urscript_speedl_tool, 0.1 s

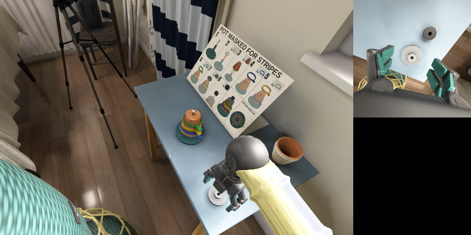R 163 596 190, -1 100 -1, 59 0 -81, 90. Camera 1413, 3 78 63, 100 -4 0

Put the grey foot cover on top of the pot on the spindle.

speedl(in_tool([0.001, 0.002, 0.026, 0.00, 0.00, 0.00]), a=5)
rq_move(51)
